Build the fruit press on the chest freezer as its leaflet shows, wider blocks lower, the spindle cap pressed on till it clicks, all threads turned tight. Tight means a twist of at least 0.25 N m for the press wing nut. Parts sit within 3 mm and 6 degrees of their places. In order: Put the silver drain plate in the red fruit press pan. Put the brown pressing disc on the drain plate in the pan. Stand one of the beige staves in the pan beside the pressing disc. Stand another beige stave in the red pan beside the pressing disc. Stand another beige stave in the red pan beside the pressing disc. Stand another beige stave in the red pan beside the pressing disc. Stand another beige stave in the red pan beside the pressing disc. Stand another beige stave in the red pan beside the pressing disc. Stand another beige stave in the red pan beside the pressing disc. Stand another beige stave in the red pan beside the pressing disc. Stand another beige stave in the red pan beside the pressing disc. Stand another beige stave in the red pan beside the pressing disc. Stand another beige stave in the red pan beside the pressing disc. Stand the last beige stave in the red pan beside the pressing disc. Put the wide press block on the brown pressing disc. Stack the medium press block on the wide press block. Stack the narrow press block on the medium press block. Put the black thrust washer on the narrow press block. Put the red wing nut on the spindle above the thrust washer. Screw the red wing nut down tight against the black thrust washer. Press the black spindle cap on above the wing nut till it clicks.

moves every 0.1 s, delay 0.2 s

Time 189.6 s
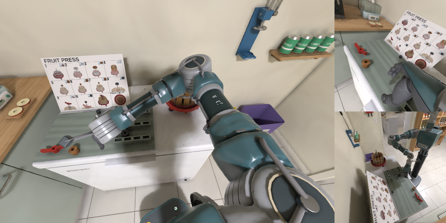C551 R424626311477596484443500582057t515511624i523583625m506583626r490540566l479539559e522559335

B505514499
B510529498
B515543497
B517551497
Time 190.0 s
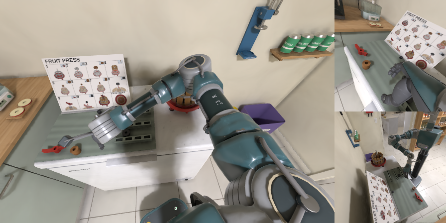C551 R423625311477596484443500582057t515511624i523583625m506583626r490540566l479539559e519559334

B518554497
B517550497
B514541497
B509528498
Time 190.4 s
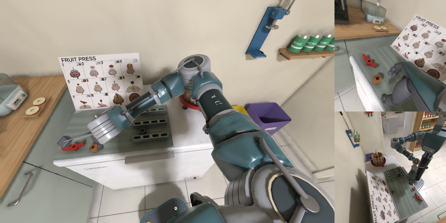C551 R425626311478596484443500582057t515511624i523583625m506583626r490540566l479539559e523559335

B504513499
hold
hold
hold
